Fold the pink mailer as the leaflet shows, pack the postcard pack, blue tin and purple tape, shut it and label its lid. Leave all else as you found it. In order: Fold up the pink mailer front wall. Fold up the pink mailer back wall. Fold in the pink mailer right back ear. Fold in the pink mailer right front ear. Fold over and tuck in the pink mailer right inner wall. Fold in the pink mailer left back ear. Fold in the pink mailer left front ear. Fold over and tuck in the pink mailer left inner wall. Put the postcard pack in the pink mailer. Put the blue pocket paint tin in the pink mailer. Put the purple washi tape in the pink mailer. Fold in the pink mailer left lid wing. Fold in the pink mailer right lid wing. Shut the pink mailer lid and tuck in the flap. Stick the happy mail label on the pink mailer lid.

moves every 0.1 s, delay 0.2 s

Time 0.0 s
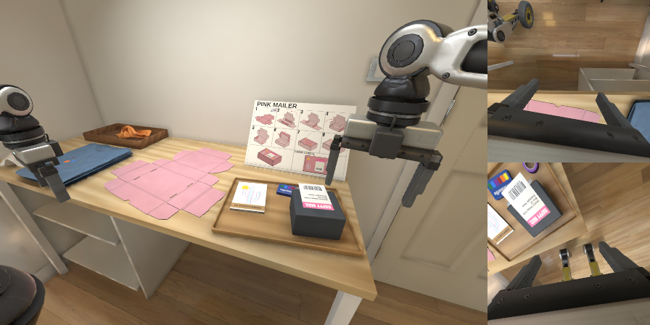C528 R559555319500600500585500447110e592510256 L386574346500600500415500553110e388520273 E532527

hold
R500497500 L500497500
R500490500e500491500 L500490500e500491500
R500482500e500482500 L500482500e500482500
R500478500e500478500 L500478500e500478500
R500477500e499478500 L500478500e500479500
R500480500e500480500 L500480500e500480500
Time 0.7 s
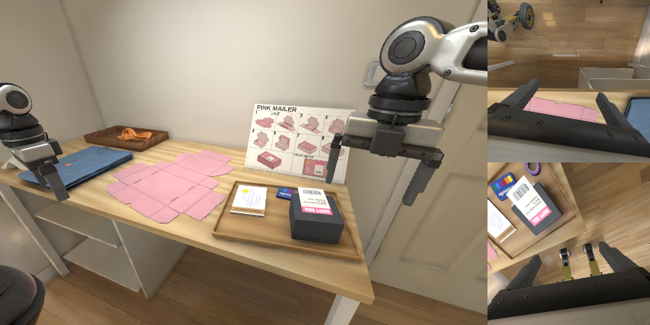C528 R559554319500600500585500447110e592511256 L386573346500600500415500553110e388521274 E532527

R500487500e501484500 L500486500e500482500
hold
hold
hold
hold
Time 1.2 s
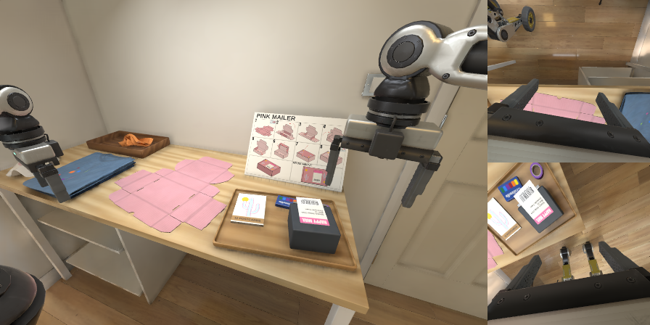C528 R559555319500600500585500447110e592510256 L386574346500600500415500553110e388519274 E532527

hold
B500500499
B500500495
B500500489
B500500481
B500500474
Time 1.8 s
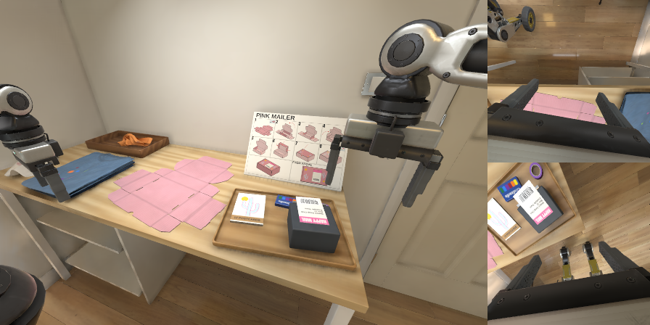C528 R559555319500600500585500447110e592510256 L386574346501600500415500553110e388519273 E532527

L501500501 B500500467
B500500460
B500500454
R501500499 B500500448
L501500500 B500500443
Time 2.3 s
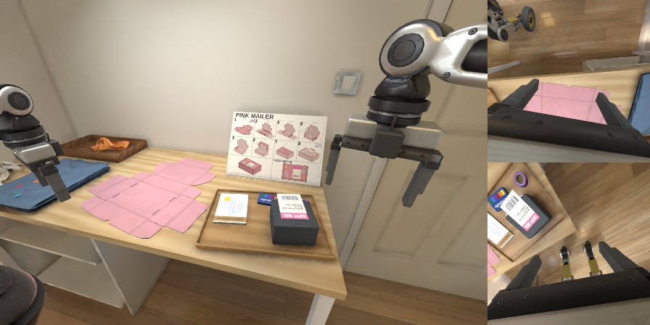C528 R559554319500600500585500447110e592510256 L386574346501600500415501553110e388520274 E532527

B500500438
B500500433
B500500429
B500500426
B500500424
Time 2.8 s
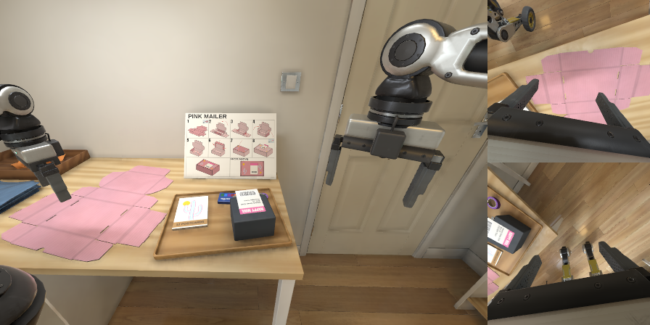C528 R559555319500600500585500447110e593510256 L387574346501600500415501553110e388520274 E532527

L500500501 B500500421
B500500419
L501500500 B500500419
B500500419
B500500419
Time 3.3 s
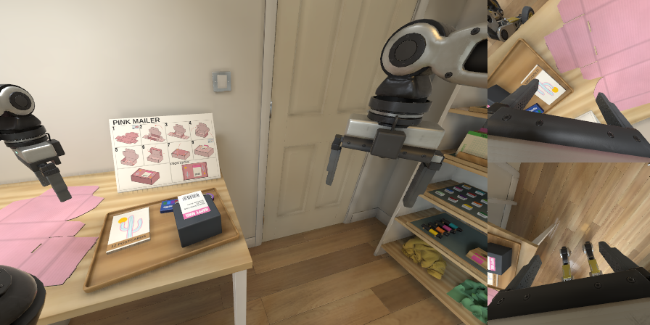C528 R559555319500600500585500447110e593510256 L387574346501600500415501553110e388520274 E532527

B500500419
B500500421
B500500424
B500500427
B500500430
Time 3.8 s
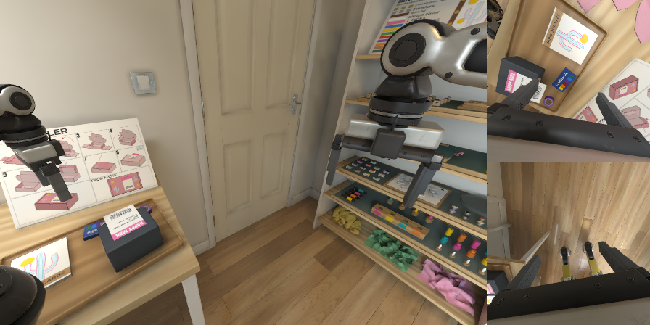C528 R559555319500600500585500447110e593510256 L387574346500600500415501553110e388520274 E532527

B500500435
B500500439
L499500500 B500500444
B500500450
L499500499 B500500456
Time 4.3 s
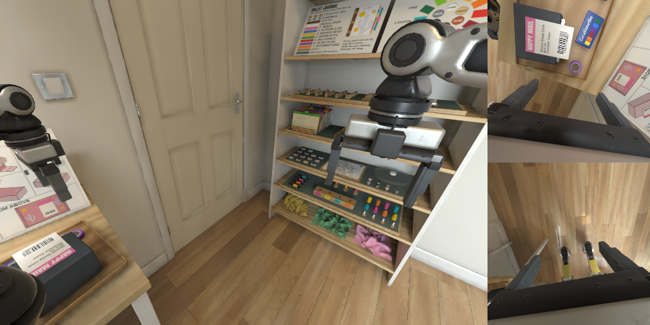C528 R559555319500600500585500447110e593510256 L387574346500600500415501553110e388520274 E532527

B500500462
B500500469
B500500476
R499500501 B500500483
L499500499 B500500490
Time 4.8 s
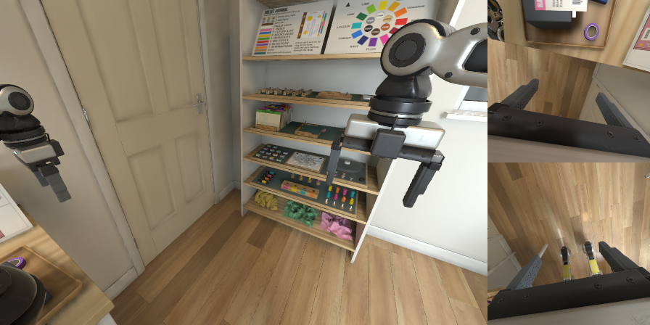C528 R559555319500600500585500447110e593510256 L387574346500600500415500553110e388520274 E532527

R499500500 B499500496
B494500499
B486500500
B477500500
B469500500
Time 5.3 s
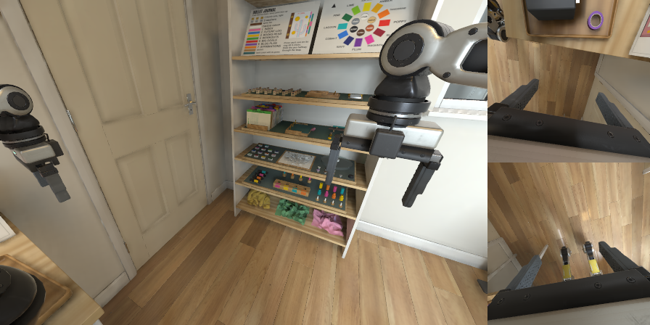C528 R559555319500600500585500447110e592510255 L386574345500600500415500553110e388519273 E532527

B462500500
B455500500
B448500500
B443500499
B439500499
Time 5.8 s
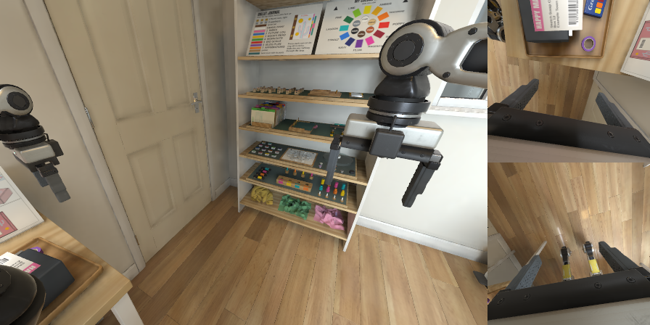C528 R559555319500600500585500447110e592510256 L386574345500600500415500553110e388519273 E532527

B435500500
B433500500
B432500499
B432500499
B433500500
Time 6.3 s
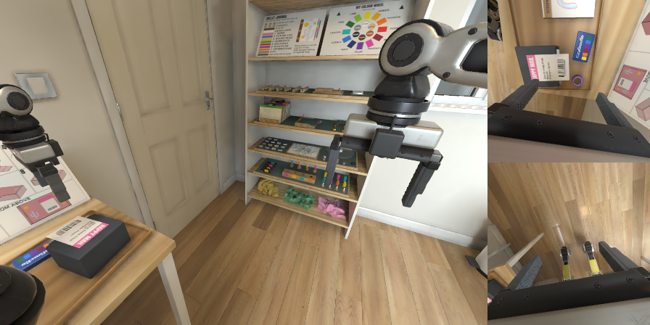C528 R559554319500600500585500447110e592510256 L386574346500600500415500553110e388519274 E532527

B435500500
B438500500
B442500500
B447500499
B453500499
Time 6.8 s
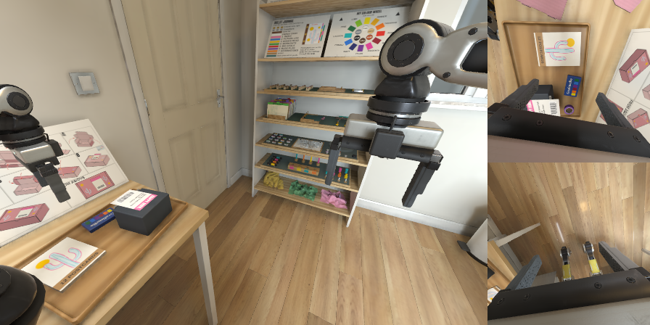C528 R559554319500600500585500447110e592510256 L386574346501600500415500553110e388519274 E532527

B460500500
B468500500
B476500500
B484500500
B493500500
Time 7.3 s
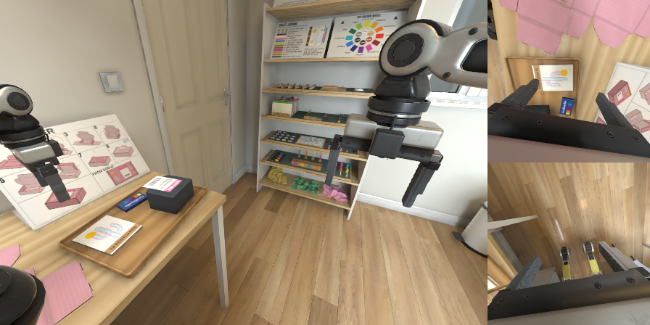C528 R559554319500600500585500447110e592510256 L386574346501600500415500553110e388519274 E532527

B499500502
B500500507
B500500514
B500500520
L499500500 B500500526
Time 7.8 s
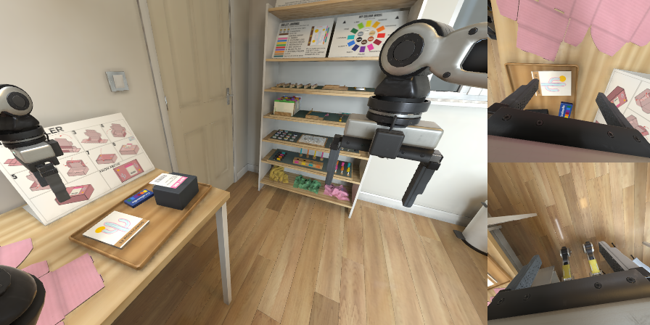C528 R559555319500600500585500447110e592510256 L386574346500600500415500553110e388519273 E532527

R500500501 B499500533
L499500499 B499500539
B500500544
R499500500 B500500549
L500500500 B500500554
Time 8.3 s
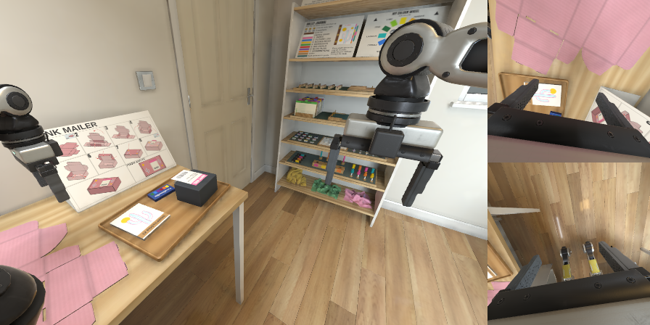C528 R559554319500600500585500447110e592510256 L386574345500600500415500553110e388519273 E532527

B500500559
B500500564
B500500568
B500500571
L499500499 B500500574
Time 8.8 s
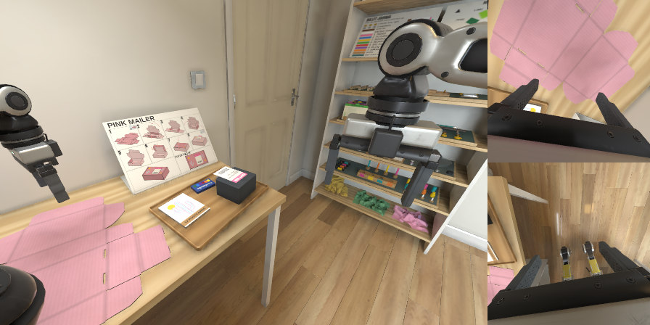C528 R559554319500600500585500447110e592510256 L386574345501600500415500553110e388519273 E532527

B500500577
B500500579
B500500581
B500500582
R499500500 B500500583
